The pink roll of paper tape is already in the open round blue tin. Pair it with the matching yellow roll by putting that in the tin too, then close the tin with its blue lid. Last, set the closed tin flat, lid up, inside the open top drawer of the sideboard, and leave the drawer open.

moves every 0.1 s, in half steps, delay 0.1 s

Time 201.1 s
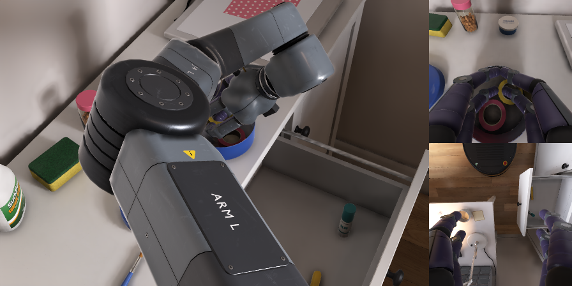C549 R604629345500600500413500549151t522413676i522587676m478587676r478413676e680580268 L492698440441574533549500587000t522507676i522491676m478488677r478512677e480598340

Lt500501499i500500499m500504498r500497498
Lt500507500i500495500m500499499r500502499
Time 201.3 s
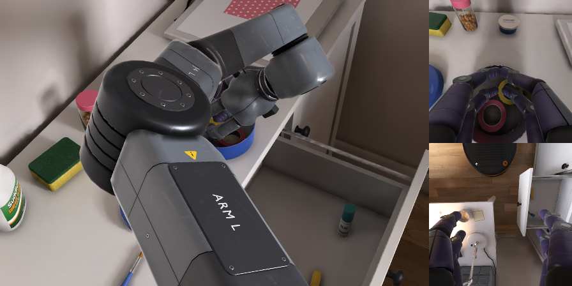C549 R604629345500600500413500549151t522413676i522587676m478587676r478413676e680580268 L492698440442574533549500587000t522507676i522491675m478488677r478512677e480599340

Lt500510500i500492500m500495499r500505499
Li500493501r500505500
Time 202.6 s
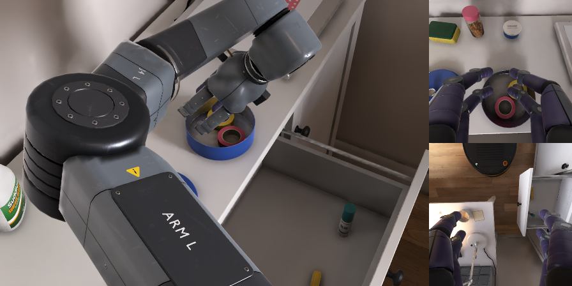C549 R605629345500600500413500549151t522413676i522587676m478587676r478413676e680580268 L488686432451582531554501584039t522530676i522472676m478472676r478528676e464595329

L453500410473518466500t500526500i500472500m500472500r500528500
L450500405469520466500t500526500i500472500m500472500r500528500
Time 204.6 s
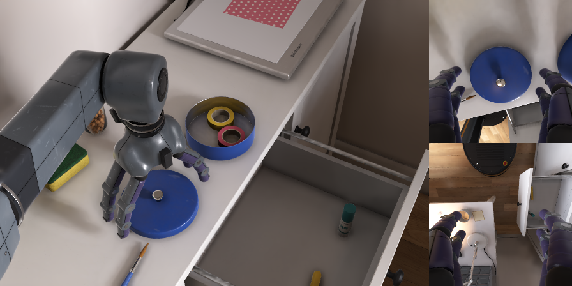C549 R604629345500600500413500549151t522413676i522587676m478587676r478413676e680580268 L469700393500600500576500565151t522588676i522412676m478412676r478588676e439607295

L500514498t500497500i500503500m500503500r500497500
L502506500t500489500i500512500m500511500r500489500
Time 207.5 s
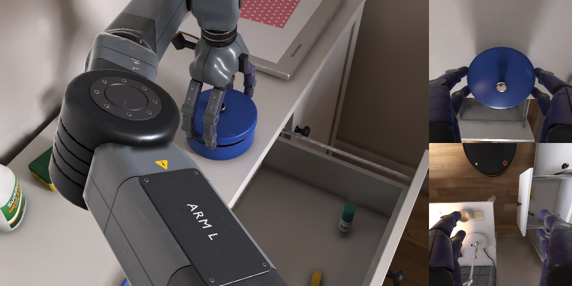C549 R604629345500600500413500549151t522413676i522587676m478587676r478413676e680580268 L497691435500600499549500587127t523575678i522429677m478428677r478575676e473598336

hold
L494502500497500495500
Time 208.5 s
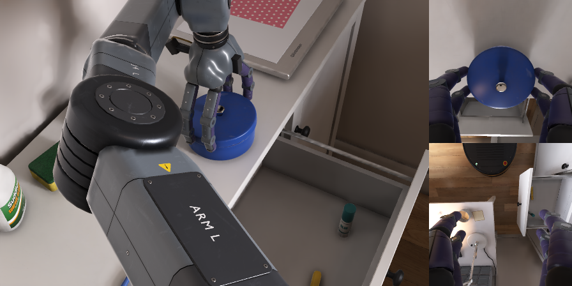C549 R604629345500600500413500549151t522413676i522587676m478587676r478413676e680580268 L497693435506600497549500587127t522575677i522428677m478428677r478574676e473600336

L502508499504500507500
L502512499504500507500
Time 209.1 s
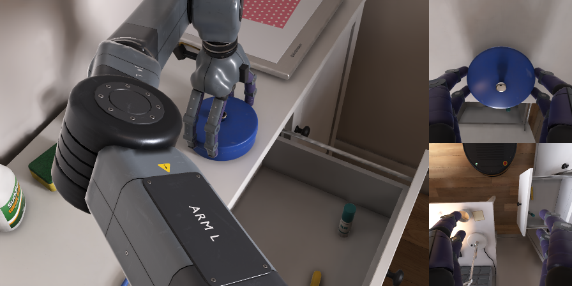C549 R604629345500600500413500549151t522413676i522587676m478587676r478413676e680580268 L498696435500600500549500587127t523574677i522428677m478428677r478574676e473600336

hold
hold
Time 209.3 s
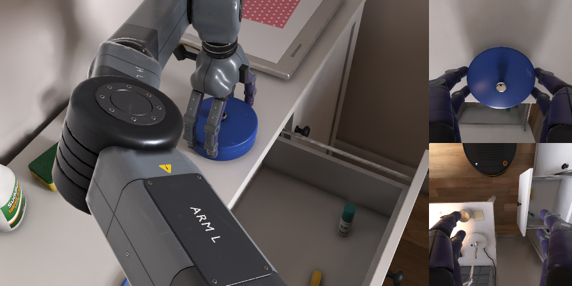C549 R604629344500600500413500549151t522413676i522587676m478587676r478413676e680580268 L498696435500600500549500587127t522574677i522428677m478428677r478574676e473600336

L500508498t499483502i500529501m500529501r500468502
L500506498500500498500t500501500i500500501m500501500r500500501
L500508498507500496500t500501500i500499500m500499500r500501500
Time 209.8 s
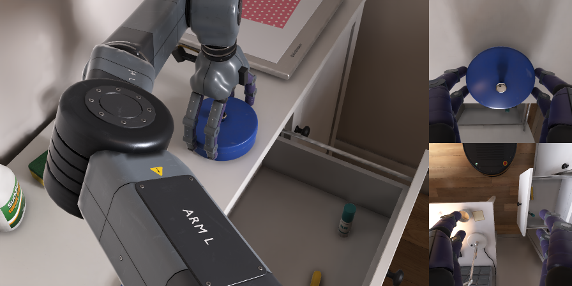C549 R604629345500600500413500549151t522413676i522587676m478587676r478413676e680580268 L498697435502600504549495587132t523577677i522425676m478425676r478577676e471600335

L499512498517500490500t500499500i500501501m500501501r500499500
L500508498510500492500t500504499i500495500m500496500r500504500
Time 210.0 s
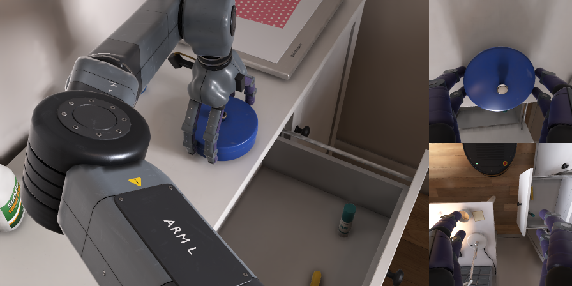C549 R604629345500600500413500549151t522413676i522587676m478587676r478413676e680580268 L498698435506599511549487586135t523579677i522424676m478424677r478578676e466600331

Li500494500m500495500
L500502500m500495499
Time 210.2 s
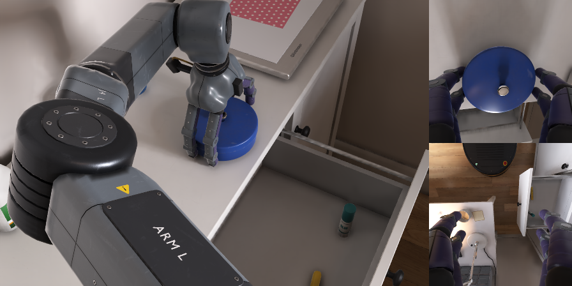C549 R604629345500600500413500549151t522413676i522587676m478587676r478413676e680580268 L498699435508599514548484586138t523579677i522422677m478423677r478580676e464600329

L500500500m500497499
hold
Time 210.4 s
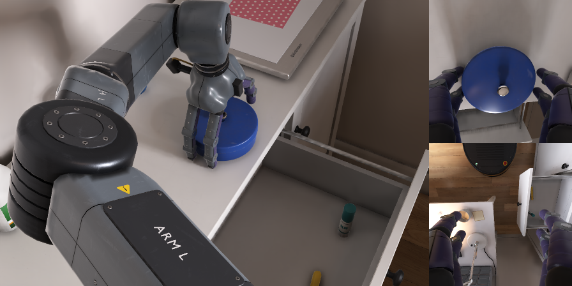C549 R604629345500600500413500549151t522413676i522587676m478587676r478413676e680580268 L498699435508599514548484586144t523582676i522418676m478419676r478582676e464600329

Lt500497500i500503500m500502500r500497500
Lt500493501i500506502m500507502r500493502
L500500500t500498500i500502500m500502500r500498500
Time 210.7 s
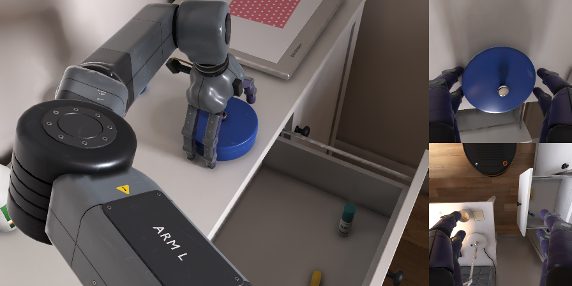C549 R604629345500600500413500549151t522413676i522587676m478587676r478413676e680580268 L498699435508599514548484586144t523581676i522419676m478419676r478581676e464600329

Lt500495501i500508502m500509502r500492502
Lt500488502i500518503m500518503r500482503
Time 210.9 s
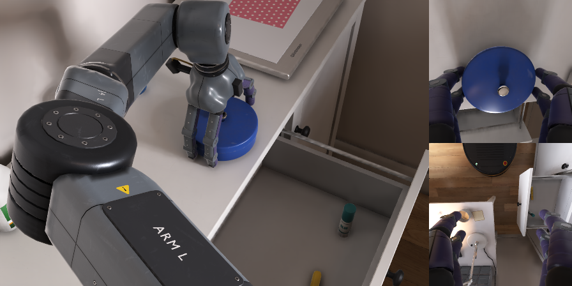C549 R604629345500600500413500549151t522413676i522587676m478587676r478413676e680580268 L498699435508599514548484586136t523577677i522422677m478423677r478577677e464600329

L500500498t500480502i500529503m500529503r500470503
L500502498t500478502i500531502m500533502r500466502
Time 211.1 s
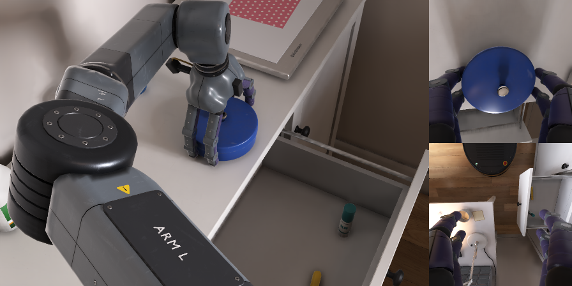C549 R604629345500600500413500549151t522413676i522587676m478587676r478413676e680580268 L498699435508599514548484586130t523575677i522427678m478426678r478575677e464600329

Li500531502
Lt499483502i500527502m500528502r500472502
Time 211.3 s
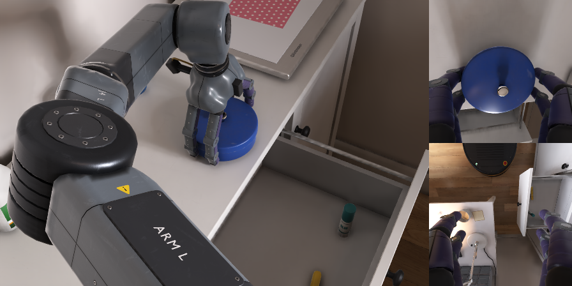C549 R604629345500600500413500549151t522413676i522587676m478587676r478413676e680580268 L498699435508599514548484586127t523574677i522428678m478427678r478573678e464600329

Lt499482502i500528502m500530502r500471502
Lt499479502i500531502m500533502r500468502
L500504500i500532502r500467502
hold
Lm500534502
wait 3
L500498498
L500492498
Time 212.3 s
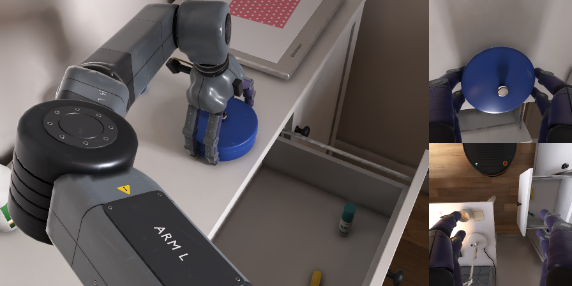C549 R604629344500600500413500549151t522413676i522587676m478587676r478413676e680580268 L498699435508599514548484586127t522574677i522428678m478427678r478573678e464600329

Re500500500 L503476497e495486497
L512462495500498500500
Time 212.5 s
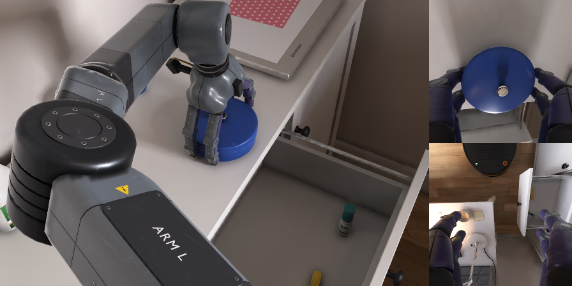C549 R604630345500600500413500549151t522413676i522587676m478587676r478413676e680580268 L498699435508599514548484586127t522574677i522428678m478427678r478573678e463600329

L532460481500494500500
L548470467500492500500
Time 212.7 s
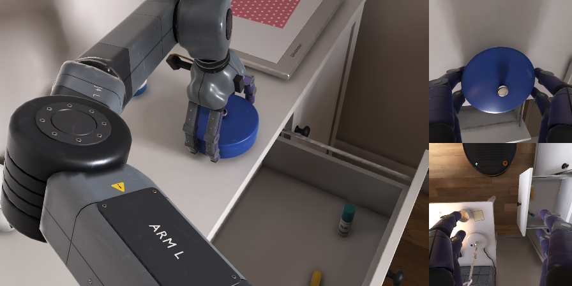C549 R604629345500600500413500549151t522413676i522587676m478587676r478413676e680580268 L499696434508599514548484586127t522574677i522428678m478427678r478573678e463598328

L569482455500488500500
L584492445500484500500
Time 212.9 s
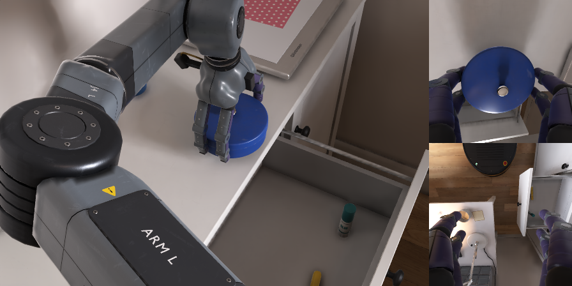C549 R604629345500600500413500549151t522413676i522587676m478587676r478413676e680580268 L504693431508599515545483588127t522574677i522428678m478427678r478573678e461598326

L589496442500484500500
L589496442500484500500
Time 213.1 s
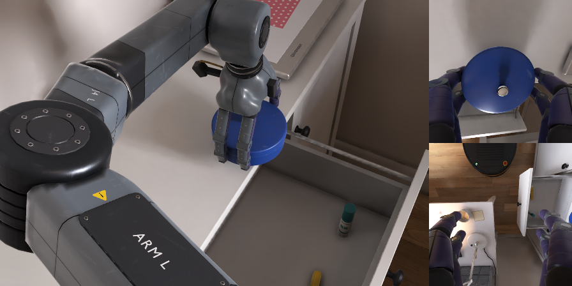C549 R604629345500600500413500549151t522413676i522587676m478587676r478413676e680580268 L513692425507599515539483590127t522574677i522428678m478427678r478573678e459597325

L584498443498486500500
L579504448498486500500e516490512
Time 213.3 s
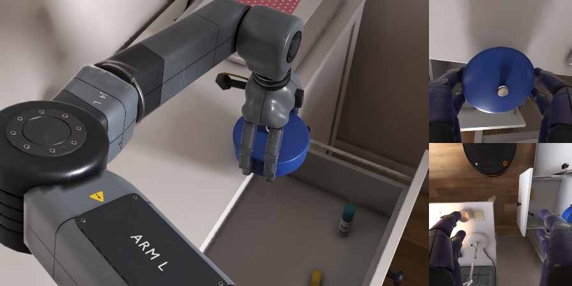C549 R604629345500600500413500549151t522413676i522587676m478587676r478413676e680580268 L523692418505599516533483593127t522574677i522428678m478427678r478573678e459597325

L564512458498488500500
L545518470500494500500
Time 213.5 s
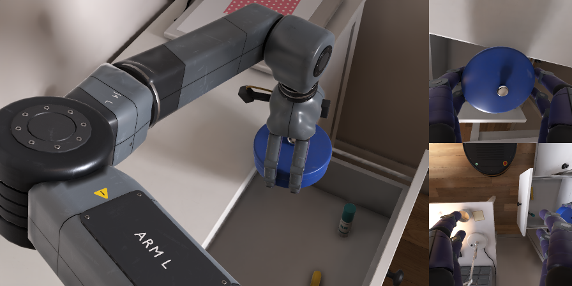C549 R604629345500600500413500549151t522413676i522587676m478587676r478413676e680580268 L532693412505599516528483595127t522574677i522428678m478427678r478573678e461596326

L523520483500498500500
L508514494
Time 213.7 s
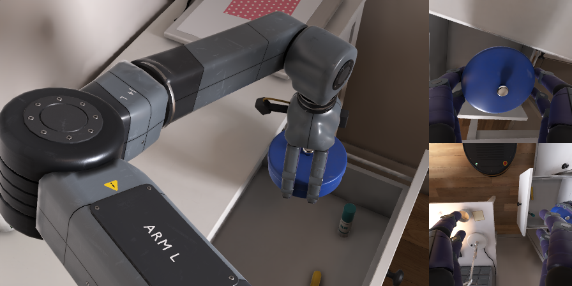C549 R604629345500600500413500549151t522413676i522587676m478587676r478413676e680580268 L537696409504599516525483595127t522574677i522428678m478427678r478573678e462596328

L500506498
hold
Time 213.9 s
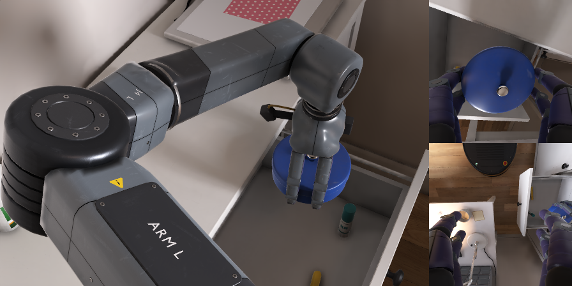C549 R604629345500600500413500549151t522413676i522587676m478587676r478413676e680580268 L538698408504599516525483595127t522574677i522428678m478427678r478573678e463596329

hold
hold
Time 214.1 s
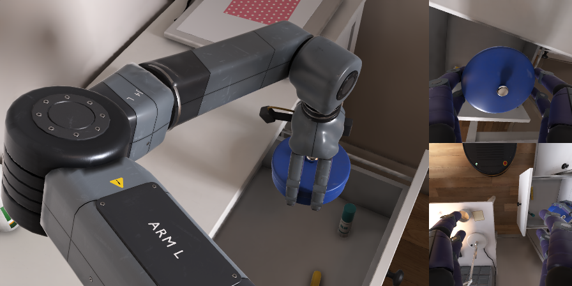C549 R604629345500600500413500549151t522413676i522587676m478587676r478413676e680580268 L538698408504599516525483595127t522574677i522428678m478427678r478573678e463596329

hold
L500506498
L500522498
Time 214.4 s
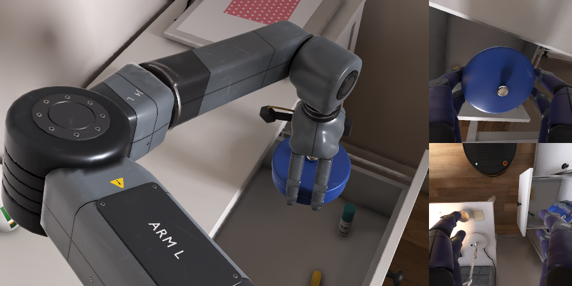C549 R604629345500600500413500549151t522413676i522587676m478587676r478413676e680580268 L538698408504599516525483595127t522574677i522428678m478427678r478573678e463596329

L500542500
L500560500
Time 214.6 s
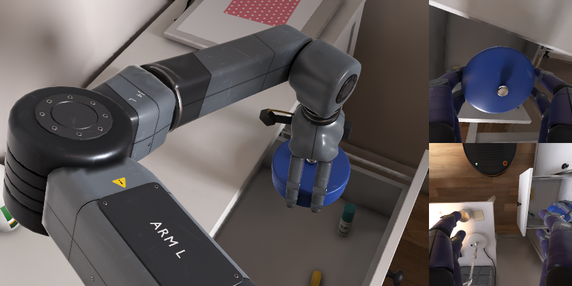C549 R604629345500600500413500549151t522413676i522587676m478587676r478413676e680580268 L538701408504599516525483595127t522574677i522428678m478427678r478573678e464597329

L500576498
L499584498
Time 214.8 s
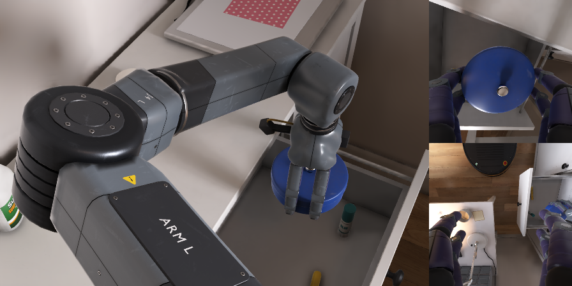C549 R604629345500600500413500549151t522413676i522587676m478587676r478413676e680580268 L538708408504599516525484595127t522574677i522428678m478427678r478573678e466598331

L499586498
L500588498
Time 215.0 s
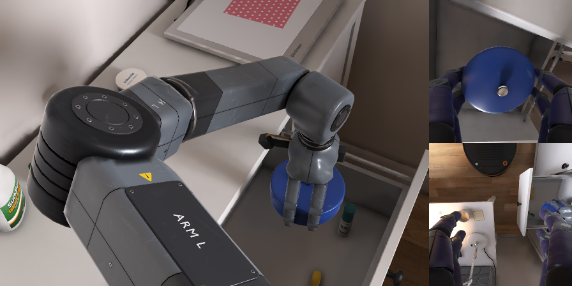C549 R604629345500600500413500549151t522413676i522587676m478587676r478413676e680580268 L538718408504599516525484595127t522574677i522428678m478427678r478573678e469601333

L500590498
L500590498
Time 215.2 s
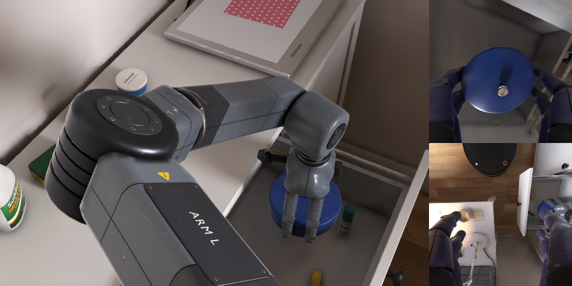C549 R604629345500600500413500549151t522413676i522587676m478587676r478413676e680580268 L538728408504599516525484595127t522574677i522428678m478427678r478573678e473604336

L500582498
L499570498
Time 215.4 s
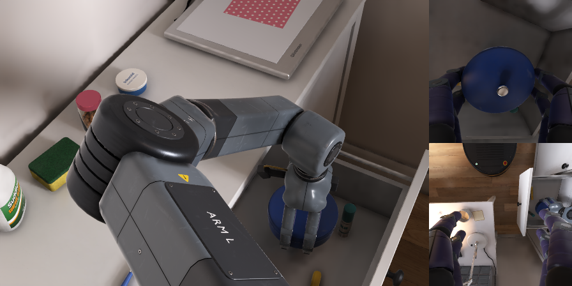C549 R604629345500600500413500549151t522413676i522587676m478587676r478413676e680580268 L538739408504599515525484596127t522574677i522428678m478427678r478573678e477608338

L499554498
L500542500
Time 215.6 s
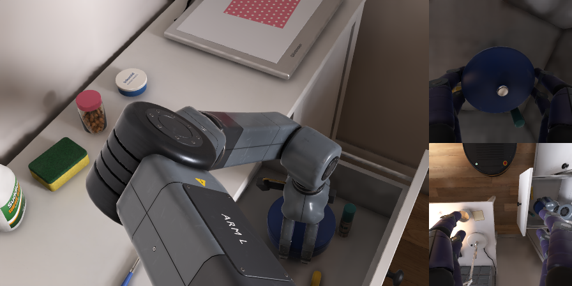C549 R604629345500600500413500549151t522413676i522587676m478587676r478413676e680580268 L538747408504599516525484595127t522574677i522428678m478427678r478573678e481613339

L502528500
L500518498
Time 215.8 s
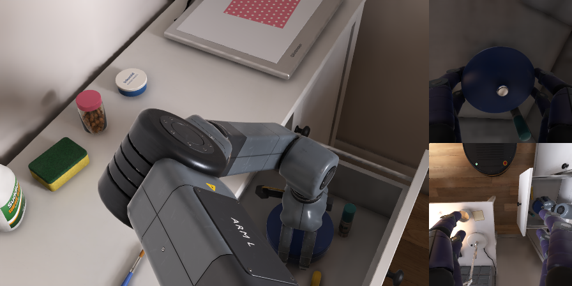C549 R604629345500600500413500549151t522413676i522587676m478587676r478413676e680580268 L538753408504599516525484595127t522574677i522428678m478427678r478573678e483616340

L500508500
L499504498t500484502i500524502m500525502r500475502
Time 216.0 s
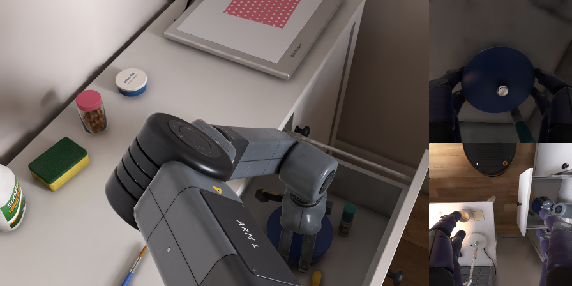C549 R604629345500600500413500549151t522413676i522587676m478587676r478413676e680580268 L538755408504599516525484595127t522574677i522428678m478427678r478573678e484617340

L499504498500498500500t500495501i500508502m500509502r500492502
Lt500501500i500499500m500499500r500501500
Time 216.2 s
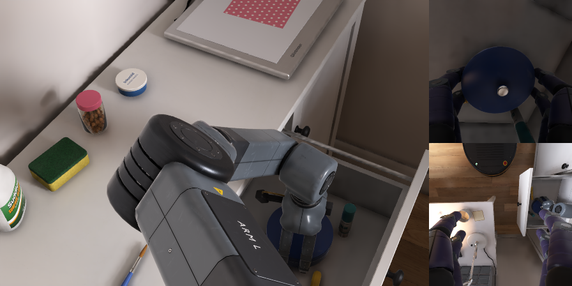C549 R604629345500600500413500549151t522413676i522587676m478587676r478413676e680580268 L538756408504599516525483595127t523574677i522428678m478427678r478573678e485617340

Lt500502500i500498500m500498500r500502500
Lt500503500i500497500m500497500r500503500
Lt500503501i500496501m500496501r500503501
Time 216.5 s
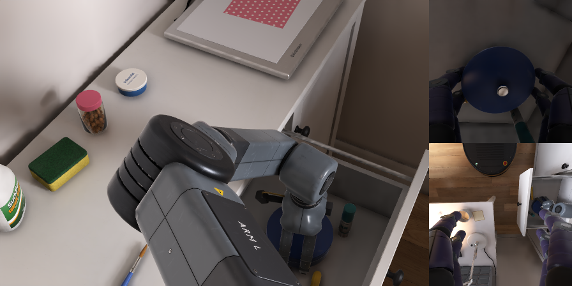C549 R604629345500600500413500549151t522413676i522587676m478587676r478413676e680580268 L538756408504599516524484596132t523577677i522425678m478425678r478576677e485617340

Lt500511500i500489500m500491500r500509500
Lt500509499i500486498m500491499r500509499
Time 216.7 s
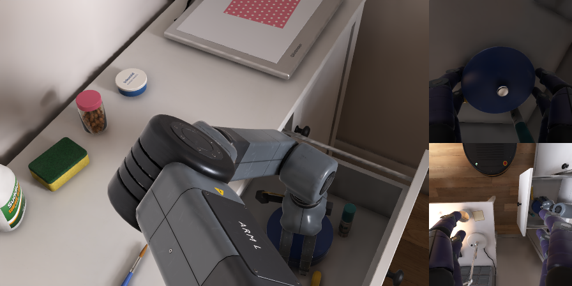C549 R604629345500600500413500549151t522413676i522587676m478587676r478413676e680580268 L538756408504599516524484596136t523579677i522424679m478422678r478579678e485617340

Li500487496m500493498
L498502500t499501499i500491496r500503499
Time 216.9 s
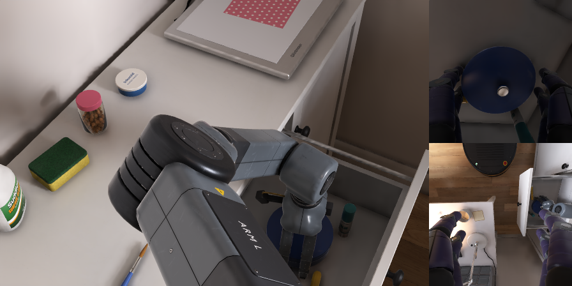C549 R604629345500600500413500549151t522413676i522587676m478587676r478413676e680580268 L538756408504599516524484596151t523587677i522414678m478416677r478585677e485618340

Lm500497499
Li500499499
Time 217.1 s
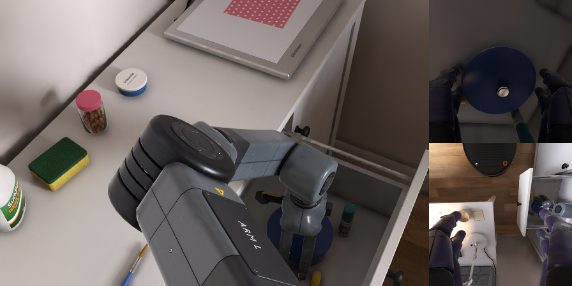C549 R604629345500600500413500549151t522413676i522587676m478587676r478413676e680580268 L538756408504599516524484596151t522587676i522409675m478414676r478586677e485618340

Li500503501m500498499
Li500504501
Li500503501
L500498500
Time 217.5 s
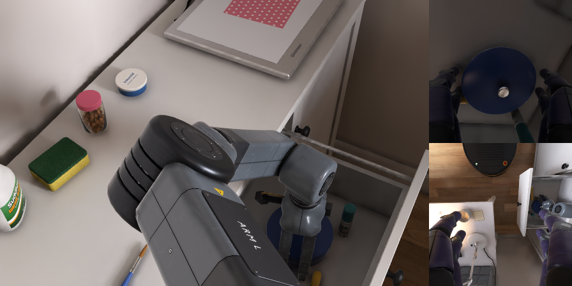C549 R604629345500600500413500549151t522413676i522587676m478587676r478413676e680580268 L538756408504599516524484596151t522587676i522411675m478412676r478587677e485618340

L500492500
L500482498
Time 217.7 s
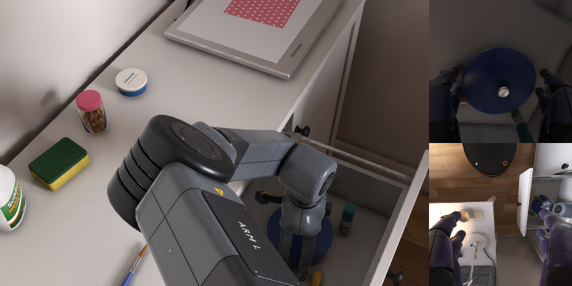C549 R604629345500600500413500549151t522413676i522587676m478587676r478413676e680580268 L538756408504599516524484596151t522587676i522412676m478412675r478587677e485618340

L500466498i500501500m500501500
L500452500
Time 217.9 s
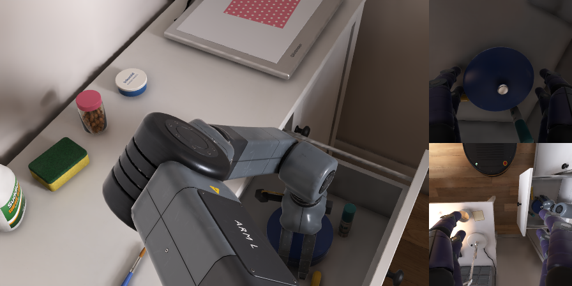C549 R604629345500600500413500549151t522413676i522587676m478587676r478413676e680580268 L538753408504599516524484596151t522587676i522412676m478412675r478587676e483616340

L502436500
L502424499
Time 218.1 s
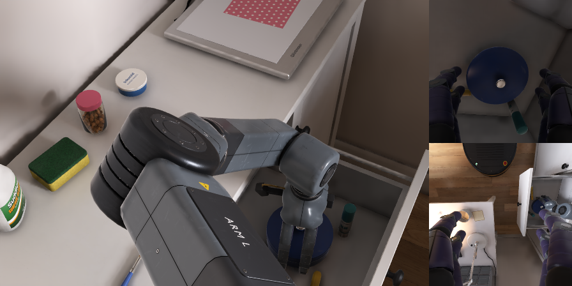C549 R604629345500600500413500549151t522413676i522587676m478587676r478413676e680580268 L538747408504599516524483596151t522587676i522413676m478413676r478587676e481614339

L504412499
L505404497e468458486
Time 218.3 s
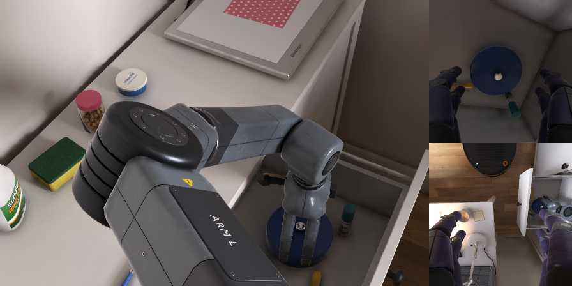C549 R604629345500600500413500549151t522413676i522587676m478587676r478413676e680580268 L538738408504599517524483596151t522587676i522413676m478413676r478587676e477610337

L505400497
L505398497
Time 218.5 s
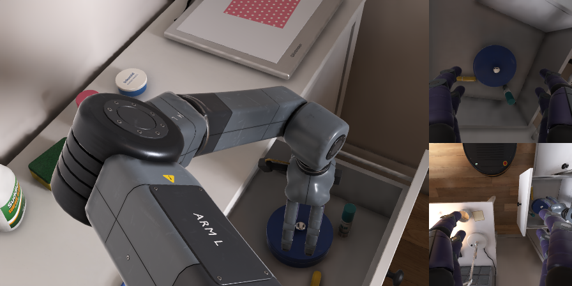C549 R604629345500600500413500549151t522413676i522587676m478587676r478413676e680580268 L539727407504598517524483595151t522587676i522413676m478413676r478587676e473605335

L505396497
L504394499
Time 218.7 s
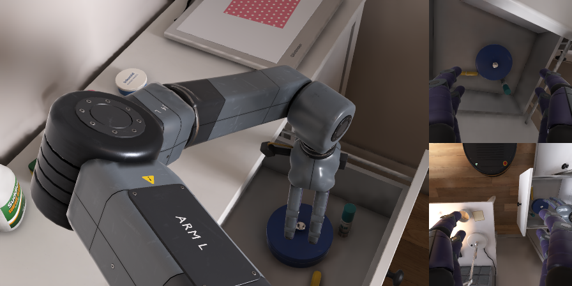C549 R604629345500600500413500549151t522413676i522587676m478587676r478413676e680580268 L539716407504598517524483595151t522587676i522413676m478413676r478587676e469601333

L504402499
L505414497
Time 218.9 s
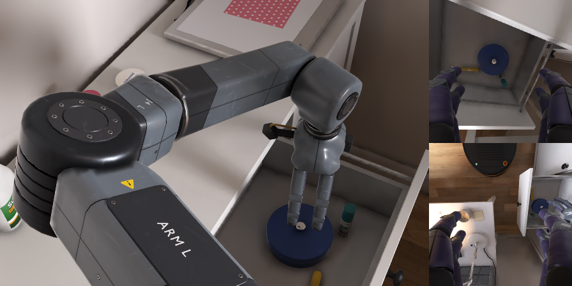C549 R604629345500600500413500549151t522413676i522587676m478587676r478413676e680580268 L540704407504598517524483595151t522587676i522413676m478413676r478587676e465599330

L504438499
L502464500
